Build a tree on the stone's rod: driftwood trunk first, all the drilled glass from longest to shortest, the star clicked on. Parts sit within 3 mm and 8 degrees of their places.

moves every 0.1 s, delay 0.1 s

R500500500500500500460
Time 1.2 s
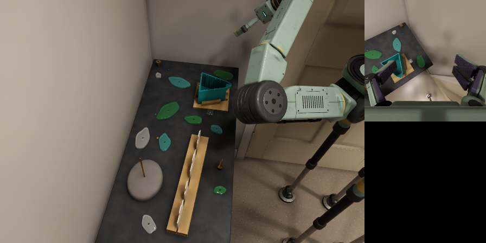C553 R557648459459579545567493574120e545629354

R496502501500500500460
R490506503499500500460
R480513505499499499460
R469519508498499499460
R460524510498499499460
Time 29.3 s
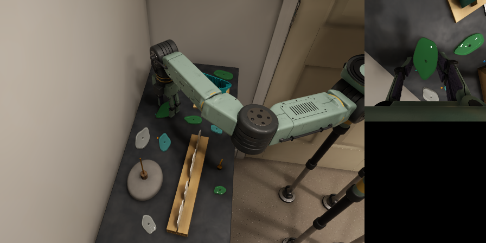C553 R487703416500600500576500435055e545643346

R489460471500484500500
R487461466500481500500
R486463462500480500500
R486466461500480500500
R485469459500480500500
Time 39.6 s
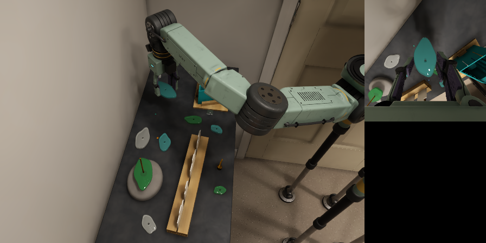C553 R485681414500600500583500556051e547630349

R483484450500513500500
R483485448499513500500
R483487447499513500500
R483488448499513500500
R483489448500513500500
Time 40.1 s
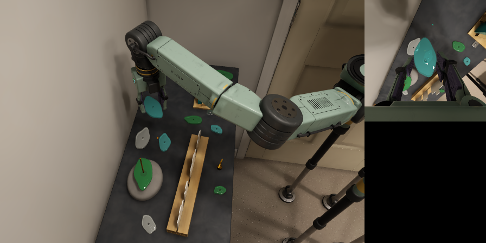C553 R476673386500600500594500535051e552630340

R484490452500512501500
R486492458499511501500
R489493467499509500500
R493495478499506500500
R495497486
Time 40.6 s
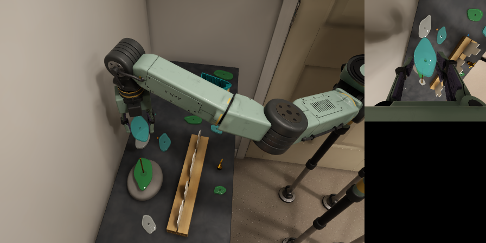C553 R470669366500600500598500517051e553630339

R498499493500501500500
R499500499500501500500
hold
hold
R501500493
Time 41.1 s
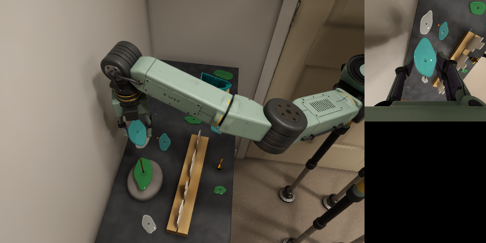C553 R469669365500600500599500516051e553630339

R503501484
R504502472
R505502464
R505503465
R505503471
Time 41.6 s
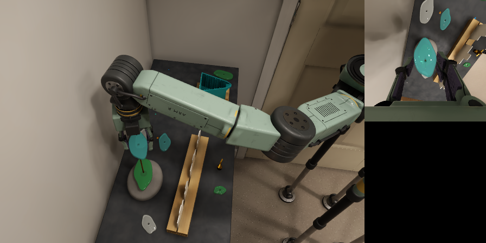C553 R471670350500600500599500516051e557631332

R503506484
R501509493
R500510498
R500508500
hold
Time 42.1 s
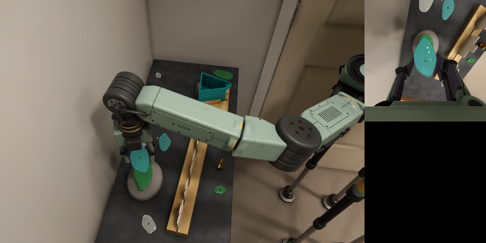C553 R472674346500600500599500516051e558632329

hold
R500500500
hold
R500501500
R500506500
R500513500
R500524500
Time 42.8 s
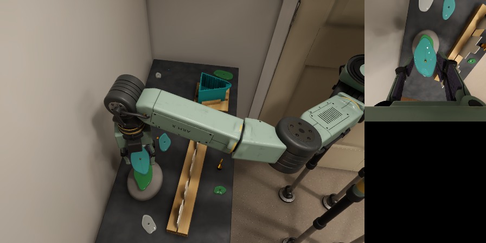C553 R472676346500600500599500516051e559633329

R500532500
R500533500
R500528500
R500519500
R500513500500500500517
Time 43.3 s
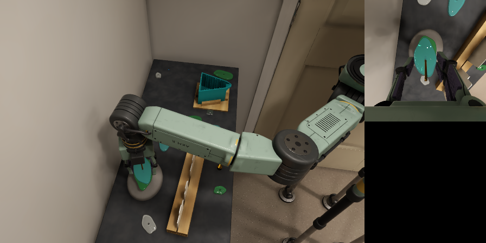C553 R472692346500600500599500516051e559641325

R500506500
hold
hold
R500500500
hold
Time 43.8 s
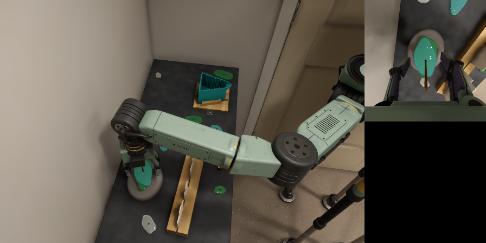C553 R472694346500600500599500516069e559642325

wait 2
R500493501500500501500
R500486504500501502497
R500486516499504507500
R499491528498507513500
R498499534497508516500
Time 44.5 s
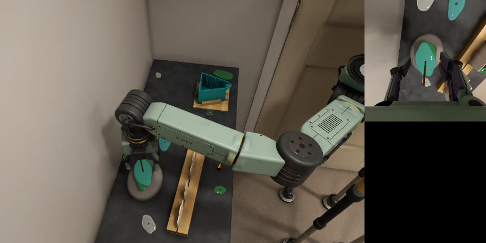C553 R472689352490599499599510511066e562639323

R498506537497509517500
R498510538498509518500
R498511538498509518500
R498510537498509517500e505509493
R498509537498509517500
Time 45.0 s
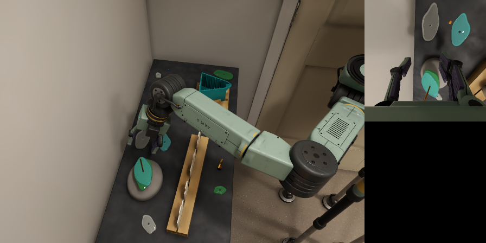C553 R470693372459591497591541494066e567641318

R499508535498509516500
R499507531498508514500
R499506522499505510500
R500504514500503507500
R500502507500502504500
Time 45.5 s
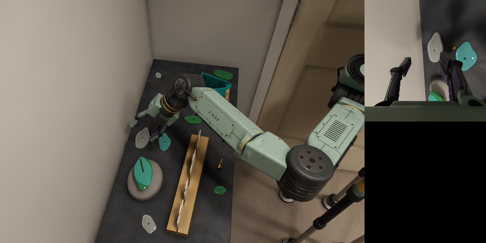C553 R470697386439579501578560482066e566644318

hold
hold
hold
R499502499500500496500
R498504499500500492500
R497507500499500487500
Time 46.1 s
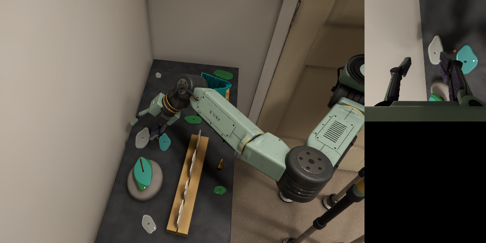C553 R470697387441581501579558482066e565644319

R497509501499500483500
R496509500500500480500
R496509500500500480500
R497510500500500480500
R497510500499500481500
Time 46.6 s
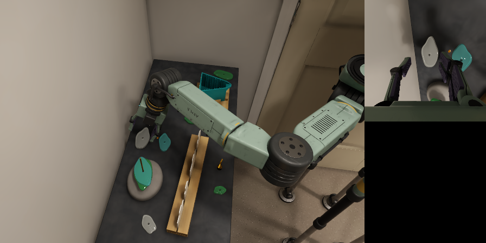C553 R468702387470596501594529481066e554644330

R496510500499500481500
R497509501499500483500
R498511501500500489500
R499512500500500494472
R500510499
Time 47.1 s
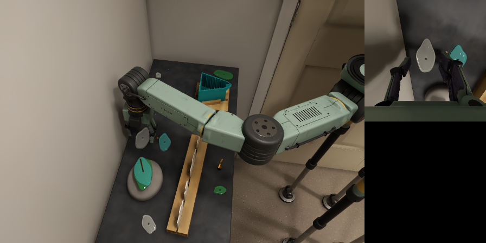C553 R466708387499600501598501481066e546648343

R500505500
hold
hold
hold
R500492500500499500495
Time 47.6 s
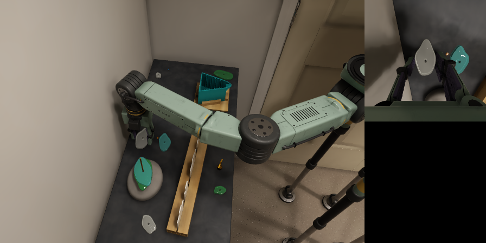C553 R466710387500600500598500481048e545649343

R500483498
R500468493500495500500
R501457487500491500500
R501449481500487500500
R502449476500485500500
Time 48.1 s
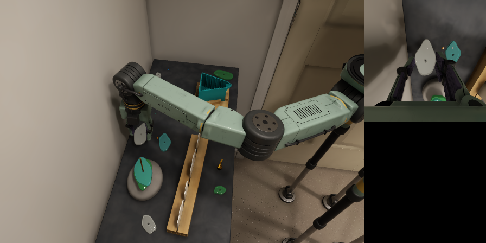C553 R466695383500600500600501491047e548640342

R502453472500484500500
R502457469500485500500
R502465469499487499500
R502474474500490499500
R501483481500492500500
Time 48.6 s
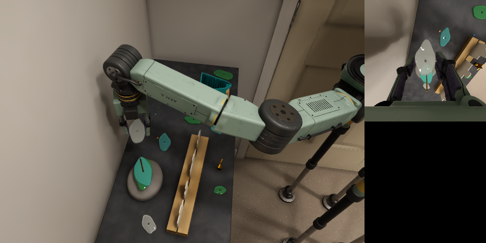C553 R468673368500600500599500517047e552630340

R501489487500495500500
R500495493499498500500
hold
hold
hold
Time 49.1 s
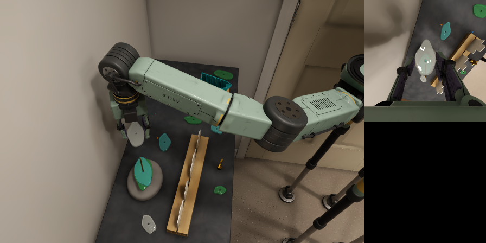C553 R468669363500600500597500523047e553629340

R502500493
R504501485
R506502474
R507503468
R507503468
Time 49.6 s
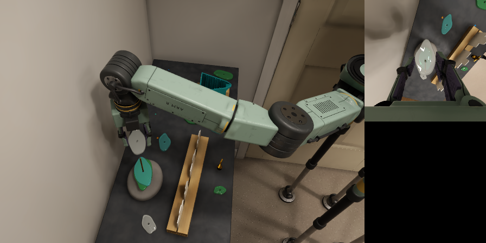C553 R470669354500600500597500523047e556629334

R506504474
R504507485
R501509494
R500509499
R500508501
